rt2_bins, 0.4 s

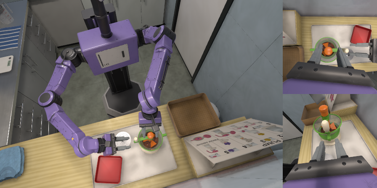R 650 -91 129, 14 84 -53, 99 -16 0, 34. L 668 30 218, 43 -14 -89, -31 -95 0, 47. Base. Camera 823 -46 950, -45 13 -88, 35 94 -4

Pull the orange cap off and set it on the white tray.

0 129 145 119 128 128 130 163 126 130 109 128 128 128 128 128 128 128
